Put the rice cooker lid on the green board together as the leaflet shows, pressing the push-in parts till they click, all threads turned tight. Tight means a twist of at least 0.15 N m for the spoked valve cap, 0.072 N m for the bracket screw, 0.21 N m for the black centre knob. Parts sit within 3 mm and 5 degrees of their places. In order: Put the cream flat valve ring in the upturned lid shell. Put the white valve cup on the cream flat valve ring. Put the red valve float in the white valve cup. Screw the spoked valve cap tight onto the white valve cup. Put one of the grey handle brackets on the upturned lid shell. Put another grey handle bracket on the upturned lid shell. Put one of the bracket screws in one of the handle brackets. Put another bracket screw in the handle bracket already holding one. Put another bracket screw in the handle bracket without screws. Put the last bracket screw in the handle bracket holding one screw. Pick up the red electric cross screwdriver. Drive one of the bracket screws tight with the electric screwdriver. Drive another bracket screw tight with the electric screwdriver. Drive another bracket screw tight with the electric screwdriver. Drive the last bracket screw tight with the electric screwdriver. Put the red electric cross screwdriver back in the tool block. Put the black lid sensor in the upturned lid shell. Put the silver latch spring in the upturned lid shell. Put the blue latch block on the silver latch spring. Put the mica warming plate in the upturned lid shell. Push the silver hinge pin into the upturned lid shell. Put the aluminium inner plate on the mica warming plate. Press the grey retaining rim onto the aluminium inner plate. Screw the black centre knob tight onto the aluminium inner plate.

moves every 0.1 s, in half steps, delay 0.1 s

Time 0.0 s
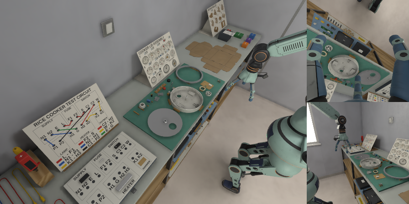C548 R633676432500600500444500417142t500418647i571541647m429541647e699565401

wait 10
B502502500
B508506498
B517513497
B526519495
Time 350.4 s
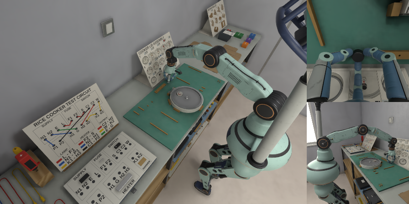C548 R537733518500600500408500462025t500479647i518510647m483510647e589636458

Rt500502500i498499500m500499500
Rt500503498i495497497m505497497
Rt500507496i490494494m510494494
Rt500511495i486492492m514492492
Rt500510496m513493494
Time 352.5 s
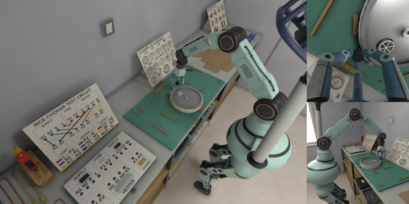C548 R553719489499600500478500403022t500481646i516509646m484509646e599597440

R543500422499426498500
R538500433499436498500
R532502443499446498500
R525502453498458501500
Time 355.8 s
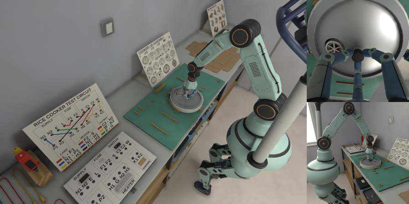C548 R567723465497600498552500415022t500481646i516509646m484509646e603588432

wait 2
R500502500499546498500t500513494i485491492m517490490
R500502500496592497500t500514493i484490491
R500502500496608497500i483491491
R501502502496608497500
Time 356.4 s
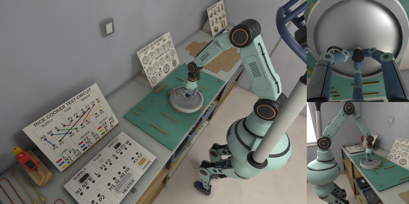C548 R566723466497600498490497401021t500481645i516509646m484509646e603588433

R502502499496608497500
R502502499496608497500
R502502499496608497500
R502502499496608497500
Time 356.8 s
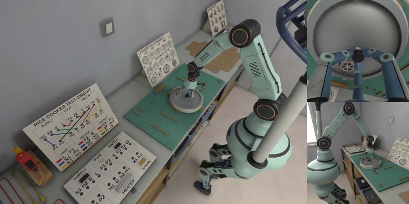C548 R567723466497600498420496440021t500482645i516510646m484509646e603589433

R501502497496606497500
R501502497496608497500
R501502497496608497500
R499502498496608497500
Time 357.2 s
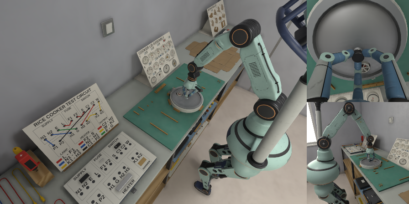C548 R567723466497600498402498518021t500482645i516510646m484509646e603589433

R499502498496608497500
R499502498496608497500
R499502498497606499500
R499502498497608499500
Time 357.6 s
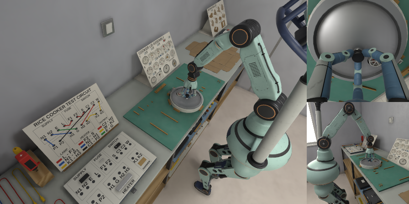C548 R567724466497600498438500578021t500482645i516509646m484509645e603589433

R499502498495608498500
R497502499495610498500
R497502499497608499500
R497502499497606499500
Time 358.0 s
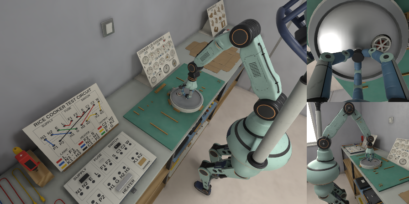C548 R567724466497600498515503599021t500482645i516509646m485509645e603589433

R497502499496610497500
R497502499496608497500
R497502499497608499500
R498502501497608499500
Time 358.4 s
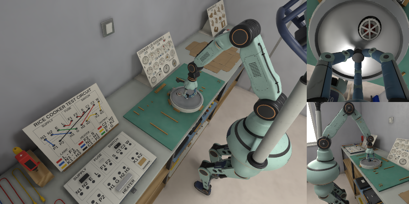C548 R567724465497600498583504556021t500482645i516509646m485509645e603589433

R498502501496608497500
R498502501496608497500
R498502501497608499500
R498502501497602499500
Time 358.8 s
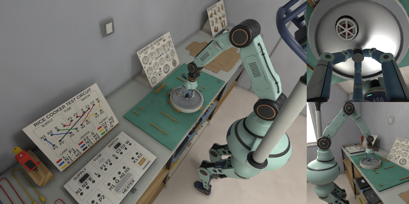C548 R567724465497600498597502477021t500482645i516509646m485509645e603589433

R499502503497562499500
R499502503500522500500
hold
hold
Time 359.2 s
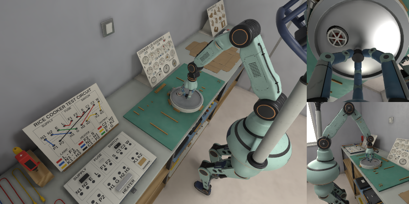C548 R567724465497600498587501451022t500481646i516510646m484509646e603589433

Rt500510496i487493494m513491493
Rt500503499i495498498m505497498
Rt500499500i501500500m499501500
Rt500497500i503502500m498502500
Rt500497500i503502500m497502500
R500502500i502501500m498501500
R500500500500500500500
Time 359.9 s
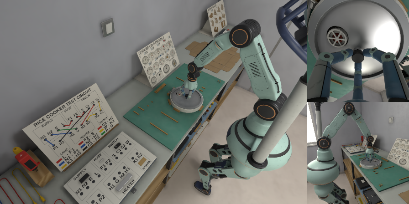C548 R567724466497600498587502451029t500478646i519511646m481512646e603589433

Rt500499500i501501500m499500500
R500500500500492500500t500498500i502501500m498501500
R500500500501454502500i502501501
R500500500503414501500t500498501
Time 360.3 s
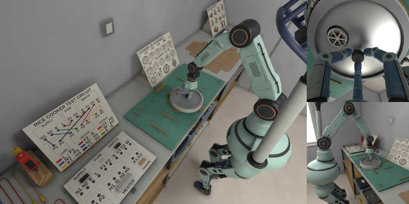C548 R567724466497600498593502465032t500476646i521512646m479512646e603589433

R500500500504396503500
R500500500504392503500m499500501
R500500500504390503500
R500500500503392501500
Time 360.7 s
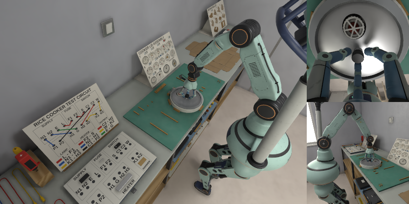C548 R567724466497600498590504543034t500475647i522513647m478513647e603589433

R500500500503390501500
R500500500502392504500
R500500500502390504500
R500500500504392503500
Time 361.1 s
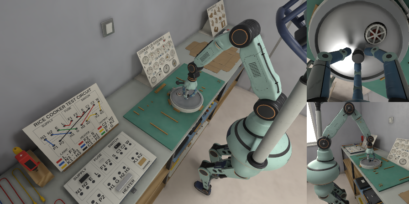C548 R567724466497600497529503596034t500475647i522513647m478512647e603589433

R498500501504392503500
R500500500504392503500
R500500500503392501500
R500500500503390501500
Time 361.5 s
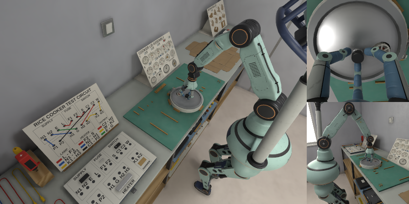C548 R567724466497600498448501586034t500475647i522513647m478512647e603589433

R500500500504394503500
R500500500504394503500
R500500500504392503500
R500500500504392503500
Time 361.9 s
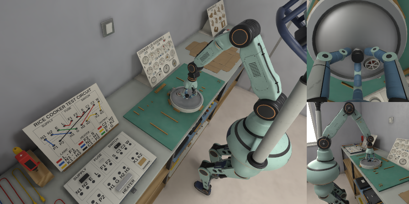C548 R566724466497600498402497521034t500475647i522513647m478512647e603589433

R500500500503390501500
R500500500503392501500
R500500500504392503500
R500500500504392503500
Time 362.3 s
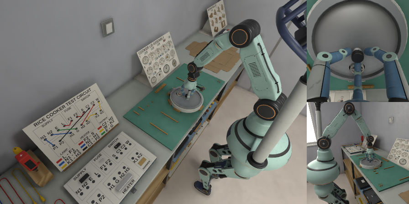C548 R567724466497600498419496442034t500475647i522513647m478512647e603589433

R500500500504392503500
R500500500504392503500
R500500500504390503500
R500500500504392503500
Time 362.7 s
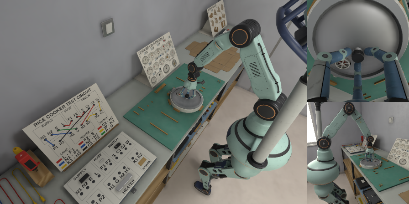C548 R566724466497600498488497401034t500475647i522513647m478512647e603589433

R500500500504392503500
R500500500503400501500t500506500i495497500m505497500
R500500500503438501500
Rt500506500i495497500m505497500
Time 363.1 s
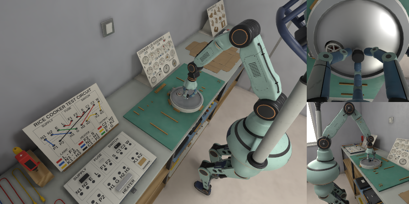C548 R566724466497600498554500416026t500480647i519511647m482510647e603589433

R500500500500496500500t500506500i499499500m505497500
Rt500501499m505497499
Rt500504498i495497498m505498498
Rt500509496i487492494m511494494
Rt500513495i484490492m514492492
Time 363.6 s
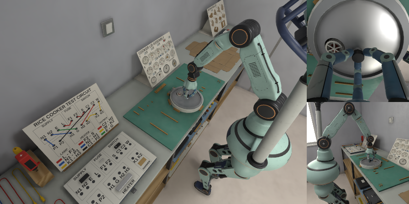C548 R566724466497600498554499416023t500481647i518511647m484509647e603589433

R500500500500508500500
R500500500499546498500
R500500500497588499500
R500500500497604499500t500512494i484491491m514491492
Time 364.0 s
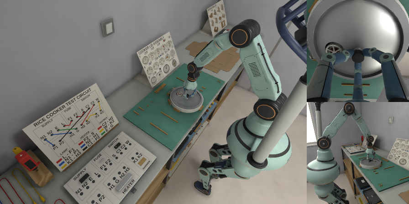C548 R566724466497600498513498401022t500482647i518510647m485510647e603589433

R500500500496608497500t500514493i482490490m515490491
R500500500496610497500t500515493i480489489m517489490
R500500500496608497500t500516492i479489488m518488489
R500500500496608497500
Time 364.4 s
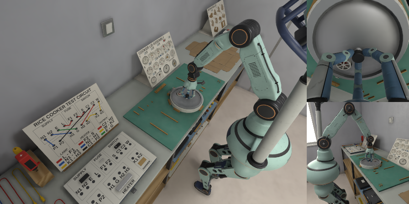C548 R567724466497600498444497417021t500482647i517510647m485509646e603589433

R500500500496608497500m517488489
R499500498496608497500
R499500498497610499500
R499498498497608499500
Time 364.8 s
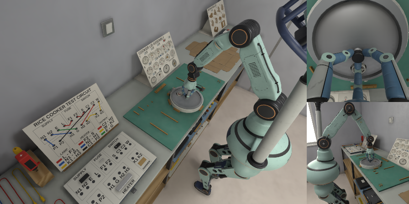C548 R567724466497600498401497486021t500482646i517510647m485509646e603589433

R498498501495608498500
R498500501495608498500
R500500500496608497500
R500498500497608499500
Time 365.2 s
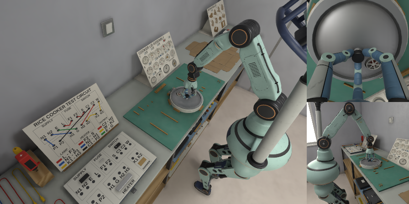C548 R567724466497600498429500571021t500482646i517510647m485509646e603589433

R498498501497610499500
R498500501496608497500
R500500500496608497500
R500498500497608499500
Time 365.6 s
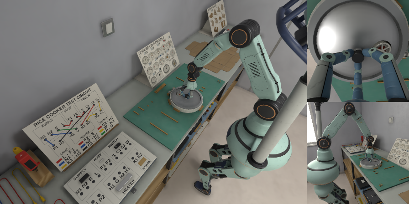C548 R566724466497600498494502600021t500482647i517510647m485509646e603589433

R500498500497610499500
R500500500496608497500
R500500500496606497500m516488490
R501498502496608497500
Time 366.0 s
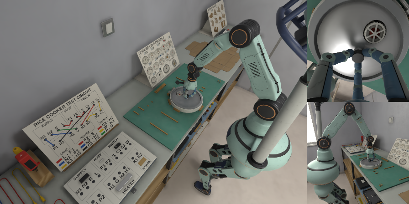C548 R566724465497600498576504565021t500482647i517510647m485509646e603589433

R501498502497608499500
R500500500497610499500
R500500500496608497500
R500498500496610497500
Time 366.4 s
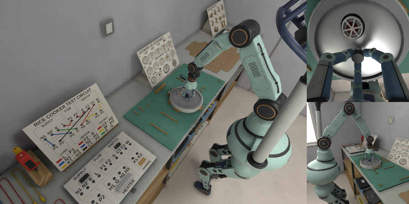C548 R566724466497600498600503498021t500481647i516510646m485509646e603589433

R500498500496602497500
R500498500499562498500
R500498500500522500500
Rt500514494i484490491m514489492
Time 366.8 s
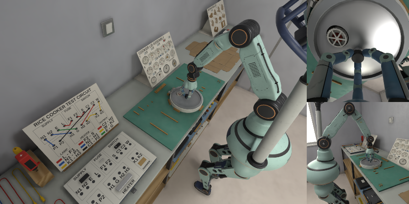C548 R566724466497600498587502451021t500482647i516510646m484509646e603589433

R500498500500500500500t500511495i486491493m511491494
hold
Rt500512495
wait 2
R500500500t500506498i493495497m506495497
Rt500500499i499500500m501500500
Rt500498500i502501500m498501500
Rt500496500i503502500m496502500
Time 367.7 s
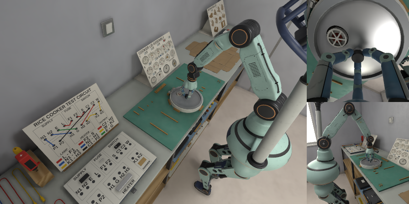C548 R566724466497600498587502451026t500479647i518511647m483510647e603589433

Rt500494500i505503500m494503500
Ri504503500m495503500
Rt500498500i502501500m497502500
hold
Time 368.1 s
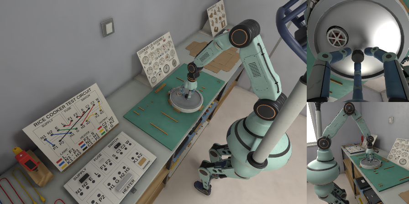C548 R566724466497600498587502451036t500474647i522513647m478512647e603589433

R500500500500476500500
R500500500501432502500m501500500
R501500502504400503500
R501500502504392503500
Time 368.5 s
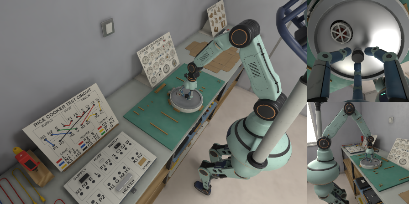C548 R566724466497600498600503493035t500475647i522513647m478512647e603589433

R500500500504392503500
R500500500504392503500
R500500500504390503500
R500500500503392501500
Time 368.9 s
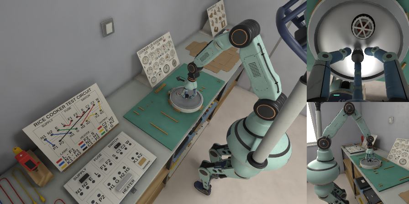C548 R566724466497600498565504576035t500475647i522513647m478512647e603589433

R500500500503392501500
R500500500504392503500
R500500500504394503500
R500500500504390503500
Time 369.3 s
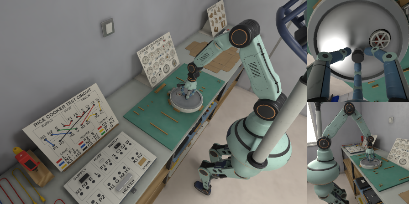C548 R566724466497600498488501599035t500475647i522513647m478512647e603589433

R500500500501390502500
R500500500503392501500
R500500500504392503500
R500500500504392503500
